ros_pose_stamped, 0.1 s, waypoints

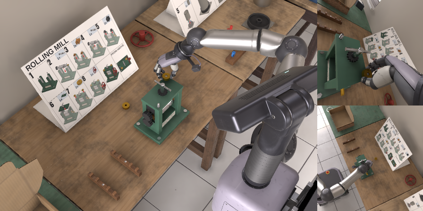R 516 -255 192, -1 -1 -100, 79 61 -1, 22, tips 13 23 104, 18 58 106, 3 58 105, -10 51 102. Base. Camera -21 465 1241, 37 -46 -81, -78 -62 0
pose: {position: {x: 0.5162, y: -0.2553, z: 0.1920}, orientation: {x: -0.440, y: -0.898, z: 0.005, w: 0.001}}
gripper: {position: 0.0217}
thumb: {thumb_x: 0.0126, thumb_y: 0.0234, thumb_z: 0.1039}
index: {index_x: 0.0178, index_y: 0.0577, index_z: 0.1055}
middle: {middle_x: 0.0033, middle_y: 0.0577, middle_z: 0.1049}
ring: {ring_x: -0.0103, ring_y: 0.0512, ring_z: 0.1024}
base: {forward: 0.0000, left: 0.0000, turn_left: 0.000}

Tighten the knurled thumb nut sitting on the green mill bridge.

pose: {position: {x: 0.5172, y: -0.2535, z: 0.1924}, orientation: {x: -0.752, y: -0.659, z: 0.003, w: -0.001}}
gripper: {position: 0.0074}
thumb: {thumb_x: 0.0139, thumb_y: 0.0324, thumb_z: 0.1020}
index: {index_x: 0.0170, index_y: 0.0488, index_z: 0.1033}
middle: {middle_x: 0.0038, middle_y: 0.0533, middle_z: 0.1041}
ring: {ring_x: -0.0103, ring_y: 0.0509, ring_z: 0.1024}
base: {forward: 0.0001, left: 0.0009, turn_left: -0.001}
